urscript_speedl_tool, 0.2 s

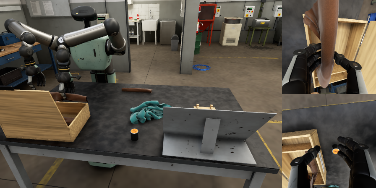R -712 493 1100, 1 100 -1, 17 1 99, 47, tips 0 -33 145, 23 31 147, 0 31 147, -23 31 147. L -454 490 932, -4 96 -26, -14 -26 -95, 18, tips 0 16 143, 23 -22 146, 0 -21 146, -23 -19 146. Base. Camera 666, -1 46 89, 100 3 0

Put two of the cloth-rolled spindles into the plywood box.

speedl(in_tool([0.001, -0.003, 0.000, 0.00, 0.00, 0.00]), a=5) # right
rq_move(161) # right
set_thumb([0.000, 0.000, 0.000]) # right
set_index([0.000, 0.000, 0.000]) # right
set_middle([0.000, 0.000, 0.000]) # right
set_ring([0.000, 0.000, 0.000]) # right
speedl(in_tool([-0.093, 0.119, 0.070, -0.04, 0.01, 0.02]), a=5) # left
rq_move(248) # left
set_thumb([0.000, 0.000, 0.000]) # left
set_index([0.000, 0.000, 0.000]) # left
set_middle([0.000, 0.000, 0.000]) # left
set_ring([0.000, 0.000, 0.000]) # left
set_base([0.000, 0.000, 0.00])
